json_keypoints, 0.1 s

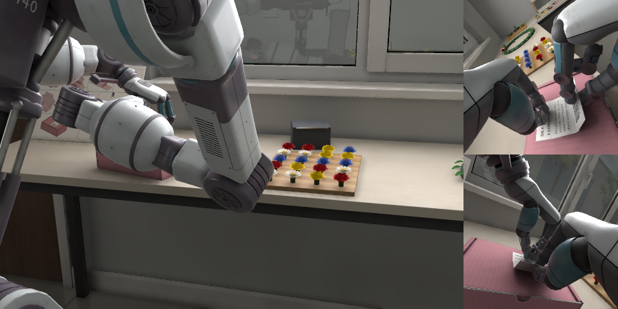R 583 250 859, 58 -1 -82, 77 -33 55, 0, tips 22 49 152, 25 64 154, 9 56 78. L 659 248 847, 4 -17 -98, -17 97 -17, 0, tips 21 -52 151, 30 -65 155, 6 -64 154. Base. Camera -542 -617 1199, 85 45 -28, 46 -89 -2
{"right": {"points": [513.2, 251.8, 957.3, 574.9, 253.4, 853.9, 590.2, 246.9, 864.9], "thumb": [22.1, 49.2, 152.2], "index": [25.1, 64.4, 154.2], "middle": [8.6, 56.0, 78.3]}, "left": {"points": [654.6, 268.4, 965.6, 657.3, 257.7, 845.7, 660.8, 238.3, 849.2], "thumb": [20.7, -51.8, 151.4], "index": [29.5, -65.5, 154.5], "middle": [5.7, -63.5, 153.8]}, "base": [0.0, 0.0, 0.000]}

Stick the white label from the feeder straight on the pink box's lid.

{"right": {"points": [514.4, 251.5, 956.5, 575.7, 253.1, 852.8, 591.5, 246.4, 864.1], "thumb": [25.1, 59.2, 149.2], "index": [27.1, 52.4, 149.2], "middle": [8.6, 56.0, 78.4]}, "left": {"points": [655.1, 267.1, 953.6, 657.1, 256.2, 833.7, 660.6, 236.8, 837.2], "thumb": [23.7, -72.8, 142.4], "index": [29.5, -48.5, 147.5], "middle": [6.7, -55.5, 149.8]}, "base": [-0.1, 0.1, 0.000]}
